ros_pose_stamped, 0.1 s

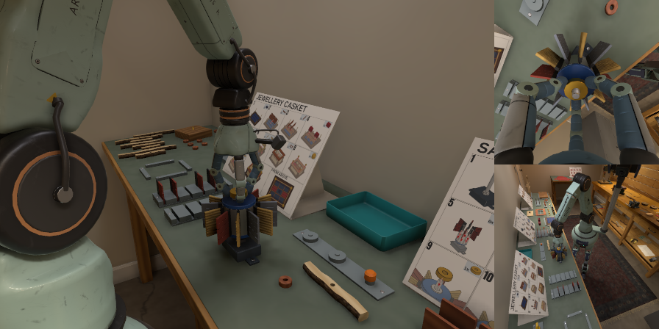R 341 -170 145, 0 0 -100, -68 73 0, 31, tips 0 -24 146, 20 11 147, -21 11 147. Base. Camera -334 -258 455, 93 9 -34, 9 -100 -3
pose: {position: {x: 0.3410, y: -0.1701, z: 0.1454}, orientation: {x: 0.366, y: -0.931, z: 0.002, w: 0.001}}
gripper: {position: 0.0309}
thumb: {thumb_x: 0.0000, thumb_y: -0.0243, thumb_z: 0.1458}
index: {index_x: 0.0197, index_y: 0.0114, index_z: 0.1465}
middle: {middle_x: -0.0205, middle_y: 0.0110, middle_z: 0.1465}
base: {forward: 0.0000, left: 0.0000, turn_left: 0.000}

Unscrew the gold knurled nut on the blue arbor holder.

pose: {position: {x: 0.3410, y: -0.1701, z: 0.1462}, orientation: {x: 0.412, y: -0.911, z: 0.002, w: 0.001}}
gripper: {position: 0.0364}
thumb: {thumb_x: 0.0000, thumb_y: -0.0278, thumb_z: 0.1458}
index: {index_x: 0.0233, index_y: 0.0128, index_z: 0.1465}
middle: {middle_x: -0.0235, middle_y: 0.0135, middle_z: 0.1465}
base: {forward: -0.0002, left: -0.0001, turn_left: 0.000}
